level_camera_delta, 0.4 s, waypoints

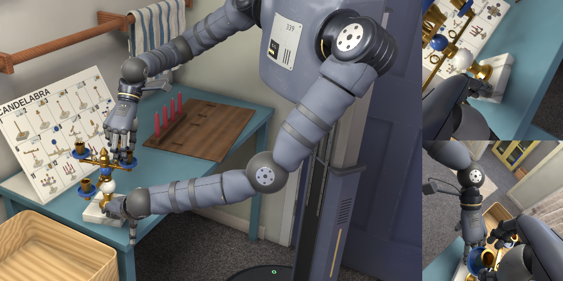R -211 652 1076, 0 100 0, -29 0 -96, 41, tips 15 18 124, 23 74 125, 4 73 125, -10 40 63, -22 40 55. L -218 849 999, -17 98 10, 48 17 -86, 96, tips 15 12 123, 21 -106 124, 3 -105 126, -13 -107 122, -28 -104 102. Base. Camera 882, 1 49 87, 100 -3 0

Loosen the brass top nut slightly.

R499479500500500500498t500501500i501500500m502500500r500500502l501498503 L500504498499499499500t500500500i500500500m500505500 B500500500
